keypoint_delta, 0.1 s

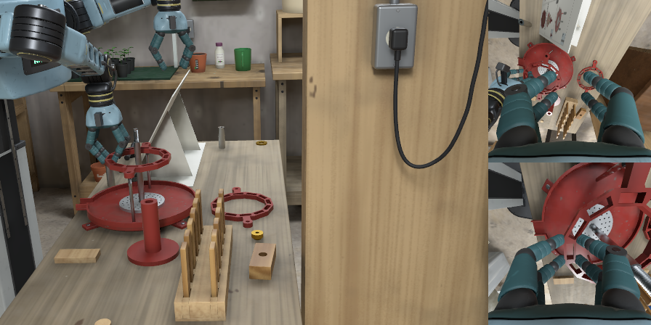R -349 444 1348, 5 100 0, 100 -5 -3, 13, tips 19 -13 129, 19 16 130, -19 15 131, -19 -13 130. L -191 236 1472, 0 100 0, 96 0 27, 38, tips 19 27 131, 19 -27 131, -19 -27 131, -19 27 131. Base. Camera 596, -1 33 94, 100 3 0

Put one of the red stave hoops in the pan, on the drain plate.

R499511500516499498489500499t500527485i500456464m500455464r500543466 L500500500505500501496500499t500499500i500500500m500500500r500500500 B500500500
